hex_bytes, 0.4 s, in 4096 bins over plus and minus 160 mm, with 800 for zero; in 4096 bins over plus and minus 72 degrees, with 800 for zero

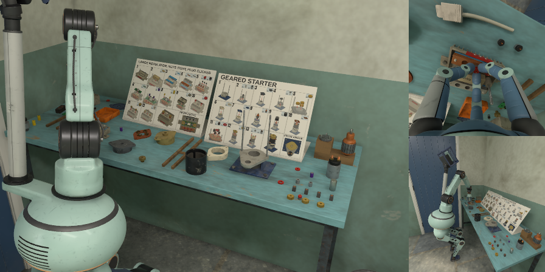R -501 730 1571, 2 100 -1, -83 3 55, 8, tips 0 -13 146, 10 5 146, -11 6 146. Base. Camera 783, 1 44 90, 100 -1 0

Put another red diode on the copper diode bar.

8157F68137ED806800FFF800800800800800800800800800800800800
